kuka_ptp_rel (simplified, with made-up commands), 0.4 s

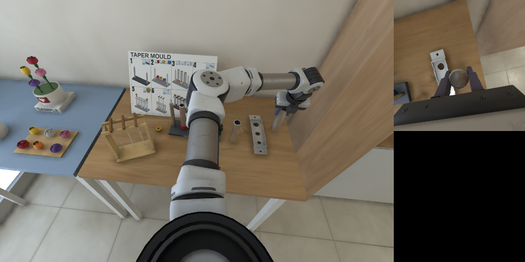R joints -9 96 102 77 100 71 -70, 846 -298 910, 34 -2 -94, -4 -100 1, 36. Torso joints 671. Base. Head 6 50. Camera 247 7 1458, 64 7 -77, 10 -99 0

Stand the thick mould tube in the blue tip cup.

PTP_REL {A1 -8.46, A2 3.98, A3 -1.28, A4 5.70, A5 -1.74, A6 4.16, A7 -8.27}
GRIP(30.6)
